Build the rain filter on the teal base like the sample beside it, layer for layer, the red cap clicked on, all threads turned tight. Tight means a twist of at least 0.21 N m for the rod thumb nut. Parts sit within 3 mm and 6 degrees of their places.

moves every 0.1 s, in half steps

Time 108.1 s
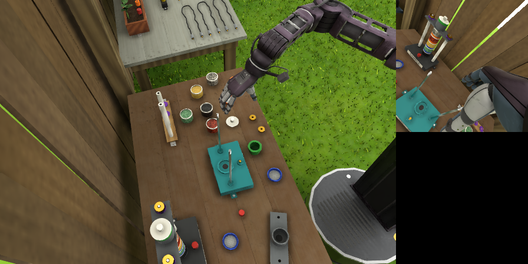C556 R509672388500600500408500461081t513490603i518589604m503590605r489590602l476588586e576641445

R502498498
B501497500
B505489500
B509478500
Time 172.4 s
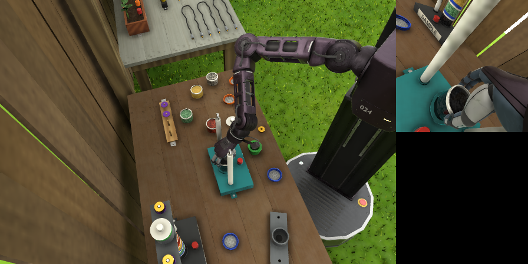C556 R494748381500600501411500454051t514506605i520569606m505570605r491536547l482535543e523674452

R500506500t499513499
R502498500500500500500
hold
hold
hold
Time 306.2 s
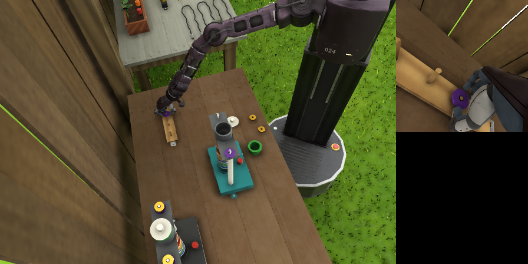C556 R428767456500600500401500488022t513516590i513563591m505537562r492534555l482533550e494676479

Rt501501500i501495500
Rt501501500i501495500
Rt500496500i500495500
Rt499500500i500499500
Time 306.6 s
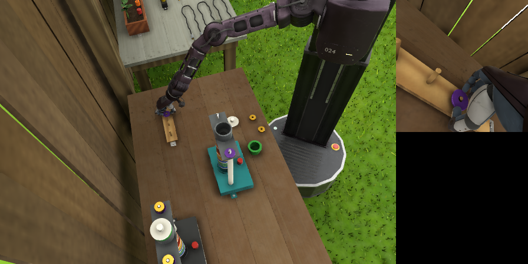C556 R428767456500600500401500488020t514515591i514558591m505537562r492534555l482533550e494676479

Rt500503499i500497499m500500498r500500498l500501499
R504500500m500500497l501500498
Rt501505499i501496499r500500497
Ri501495499m500500497l501500498
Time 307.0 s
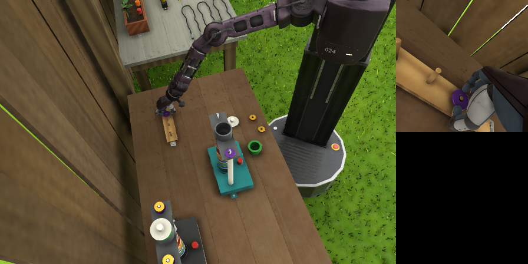C556 R428767456500600500401500488018t514517590i514559591m505537559r492534553l483533548e494676479

R504490500r500500498l500500498
R504474500t499503499m500500497r500500498l500500498
R508456494500498500500r500500498l500500498
R520438484500496500500
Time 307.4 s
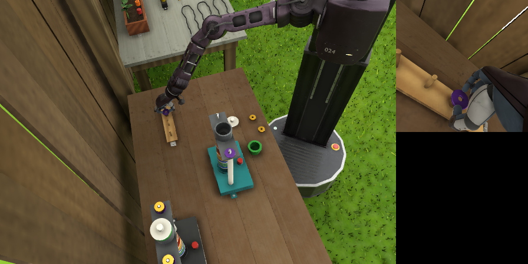C556 R429761455500600500401500487017t514518591i514559592m505537556r492533551l482533545e494671483

R536428472500492500500m500500498r500501498l500501499
R552424456500488500500
R560426447500486500500
R564428443500484500500
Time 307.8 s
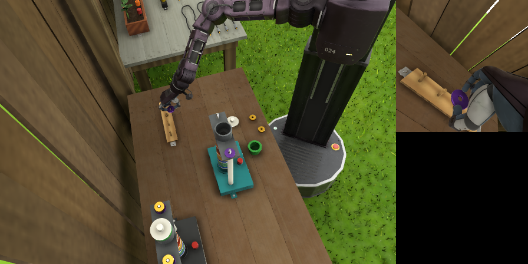C556 R439745446499600500402499478017t514518591i514559592m505537555r492534549l482534545e495662494

R563432441500484500500m500501499r499501499l500501499
R563432441500484498500
R564434443500486498500
R564432443500486498500
